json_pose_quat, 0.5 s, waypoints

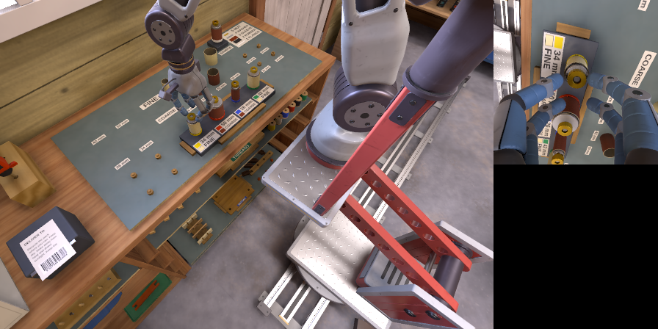R 651 195 936, 0 -1 -100, 98 20 0, 29, tips 19 -23 147, 18 22 146, -18 22 147, -18 -22 147. Base. Camera 237 460 1444, 31 -38 -87, -77 -64 1
{"arm": {"position": [0.651, 0.195, 0.936], "rotation": [0.001, 0.631, 0.776, -0.003], "gripper": 0.029, "thumb": [0.019, -0.023, 0.147], "index": [0.018, 0.022, 0.146], "middle": [-0.018, 0.022, 0.147], "ring": [-0.018, -0.022, 0.147]}, "base": [0.000, 0.000, 0.000]}

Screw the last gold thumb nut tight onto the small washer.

{"arm": {"position": [0.651, 0.194, 0.936], "rotation": [0.001, 0.653, 0.757, -0.003], "gripper": 0.018, "thumb": [0.019, -0.015, 0.147], "index": [0.018, 0.016, 0.146], "middle": [-0.018, 0.017, 0.147], "ring": [-0.018, -0.015, 0.147]}}
